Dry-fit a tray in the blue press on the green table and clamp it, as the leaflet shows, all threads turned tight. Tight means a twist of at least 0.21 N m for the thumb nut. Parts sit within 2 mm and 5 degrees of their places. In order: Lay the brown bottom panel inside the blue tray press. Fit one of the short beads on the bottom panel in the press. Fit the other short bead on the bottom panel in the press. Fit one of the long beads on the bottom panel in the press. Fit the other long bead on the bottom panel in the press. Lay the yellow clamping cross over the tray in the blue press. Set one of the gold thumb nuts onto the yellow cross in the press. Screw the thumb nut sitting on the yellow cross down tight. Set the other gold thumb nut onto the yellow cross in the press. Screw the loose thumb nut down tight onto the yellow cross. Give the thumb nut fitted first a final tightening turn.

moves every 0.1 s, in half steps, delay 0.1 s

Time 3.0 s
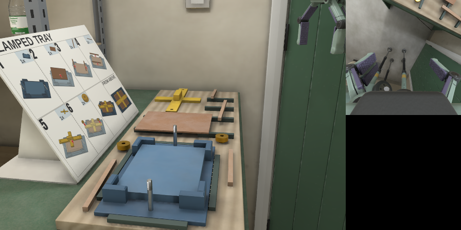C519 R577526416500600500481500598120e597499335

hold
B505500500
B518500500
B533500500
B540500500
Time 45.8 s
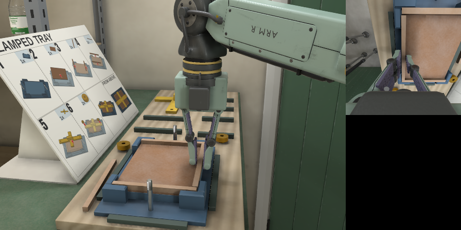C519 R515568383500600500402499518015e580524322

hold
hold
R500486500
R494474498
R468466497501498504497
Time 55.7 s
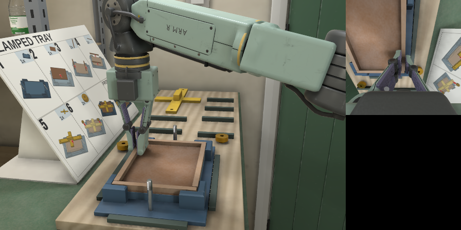C519 R485567397500600500402500518008e557524346

hold
hold
R500500500500500500510
R500500500500500500507
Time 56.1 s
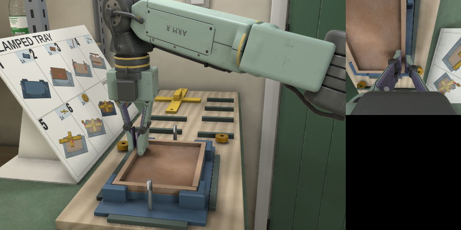C519 R485568397500600500402500518008e557524346

hold
hold
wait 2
R499486502
R502470509500500500504
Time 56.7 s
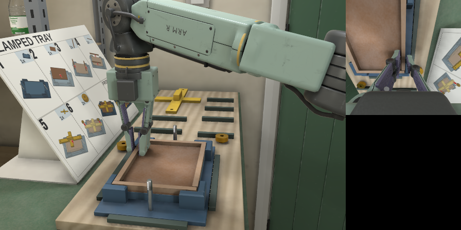C519 R485568397500600500402500518015e557524346

R508462542
R515468577
R520482610
R522494621500500500506
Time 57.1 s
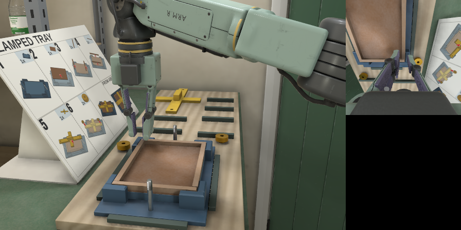C519 R486561406500600500402500518019e555521351

R526500631
R526502631
R526504631e470504581
R524502630500500500505
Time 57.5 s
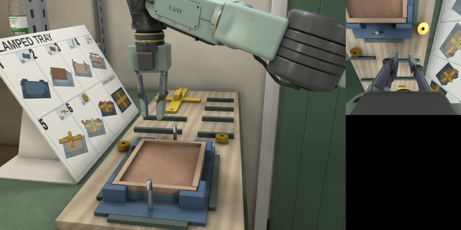C519 R492561435500600500402500518025e548519369

R526502631
R525502628
R527502629
R525502628501500502506
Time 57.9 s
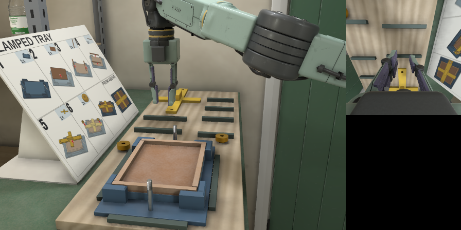C519 R497561458501600500402501518030e545519384

R524502630
R526502631
R524502622500500500500
R521502613
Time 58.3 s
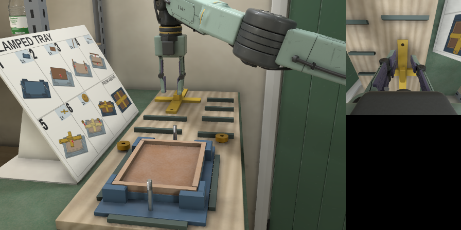C519 R503561485500600500402500518036e546519408

R514502579
R510502551
R502500521
hold
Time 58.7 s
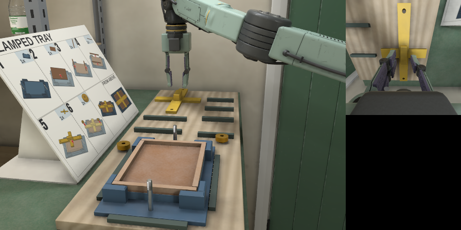C519 R507562503501600500402501518036e551520427

R498500499
hold
hold
hold
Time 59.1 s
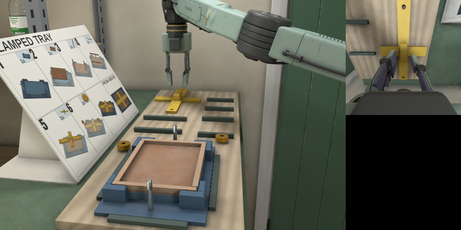C519 R507562504500600500402500518036e551520428

hold
R499512498
R499524498
R498538499
R500544500
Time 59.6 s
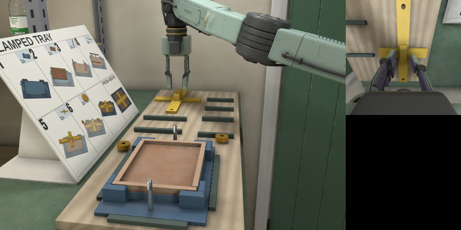C519 R506565504500600500402500518036e551521427

R500536500502498501500
R500524500
R500510500500500500500
hold
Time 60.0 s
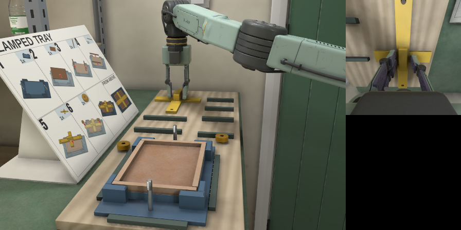C519 R506571503500600501401500517036e549525425

hold
hold
R500498500500500500464
hold
R502500501
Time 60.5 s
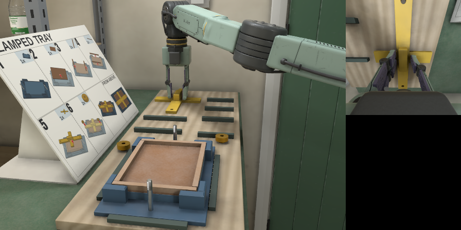C519 R506572504500600500402500518032e549525425

hold
hold
hold
hold
